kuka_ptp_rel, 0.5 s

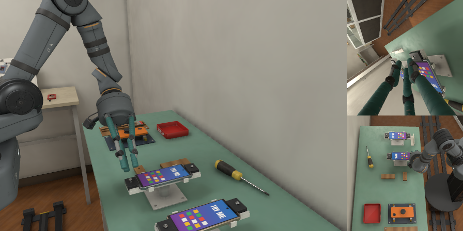R joints -41 26 27 138 -76 64 42, 407 -49 971, -7 -74 -67, -16 67 -72, 20. Torso joints 769. Base. Camera 241 -630 1307, 44 84 -33, 88 -47 -2

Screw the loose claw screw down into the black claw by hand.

PTP_REL {A1 11.47, A2 -1.72, A3 -15.00, A4 5.29, A5 14.88, A6 -14.14, A7 -62.38}
